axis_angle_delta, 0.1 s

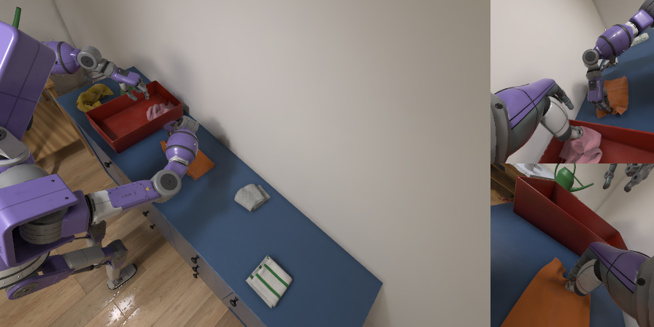R 579 18 28, 0 2 -100, 4 100 2, 0, tips 14 36 124, 18 51 126, 6 45 63, -10 43 56. L 550 172 203, 20 -24 -95, -61 73 -32, 25, tips 15 -19 124, 15 -75 125, 6 -43 74, -10 -40 66. Base. Camera 180 -614 1000, 49 26 -83, 67 -73 16

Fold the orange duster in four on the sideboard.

right position: 0.0 -0.2 1.2; rotation: 0.98 0.21 0.00 1.6; thumb: 0.2 1.8 -0.6; index: 0.1 -1.6 -0.7; middle: 0.0 0.0 0.0; ring: 0.0 0.0 0.0
left position: 0.0 0.0 0.0; thumb: 0.0 0.0 0.0; index: 0.0 0.0 0.0; middle: 0.0 0.0 0.0; ring: 0.0 0.0 0.0
base: 0.0 0.0 0.0
